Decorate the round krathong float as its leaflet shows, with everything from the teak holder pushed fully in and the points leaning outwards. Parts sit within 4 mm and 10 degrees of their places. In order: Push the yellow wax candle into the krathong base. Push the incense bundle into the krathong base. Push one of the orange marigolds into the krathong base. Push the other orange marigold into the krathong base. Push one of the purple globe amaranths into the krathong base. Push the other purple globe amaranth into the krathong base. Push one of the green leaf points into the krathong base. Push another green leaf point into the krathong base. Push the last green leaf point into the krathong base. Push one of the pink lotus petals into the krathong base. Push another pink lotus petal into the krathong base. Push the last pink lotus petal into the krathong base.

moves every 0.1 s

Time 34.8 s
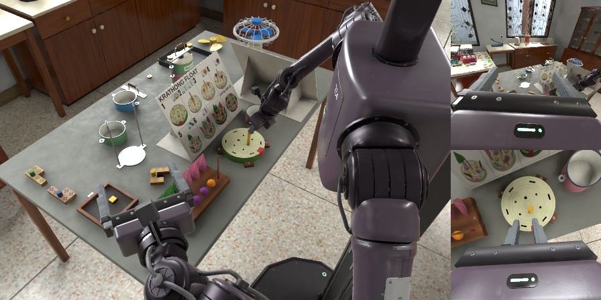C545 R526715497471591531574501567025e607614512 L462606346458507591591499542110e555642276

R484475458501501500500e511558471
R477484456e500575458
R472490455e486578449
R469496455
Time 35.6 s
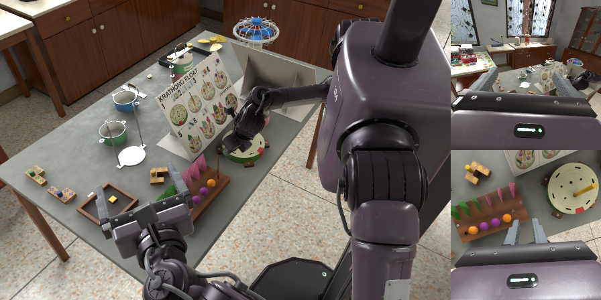C545 R501710461472591532574499567025e591658482 L462606345458507591591499542110e555642276

R481529495
R488533508
R492532513
R494527513
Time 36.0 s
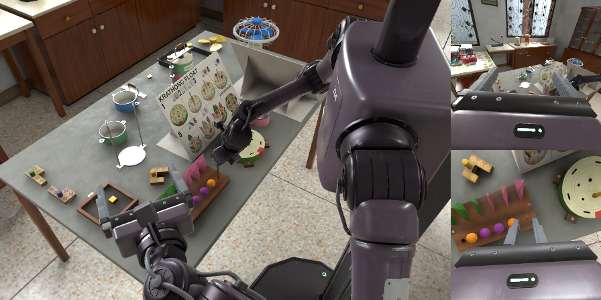C545 R494724461472590532574499567025e577651493 L462606346458507591591499542110e555642276

R496521509
R498513506
R500505503
hold
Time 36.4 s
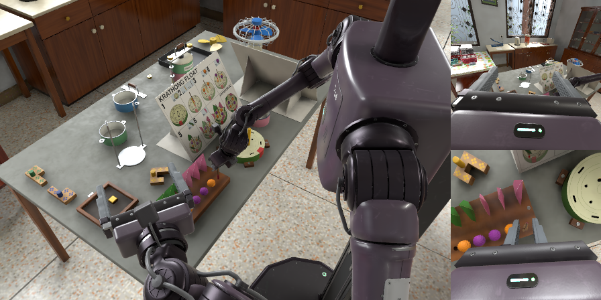C545 R492730464472591532574500567025e573649496 L462606346458507591591499542110e555642276

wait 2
R501500501500500500475
hold
R501499500
hold
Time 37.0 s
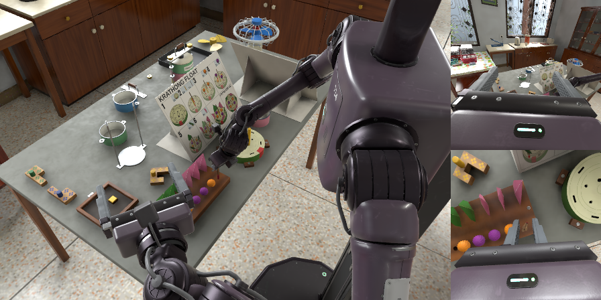C545 R492730464472591532574500567019e573649496 L462606346458507591591499542110e555642276

hold
hold
hold
hold
R501494500
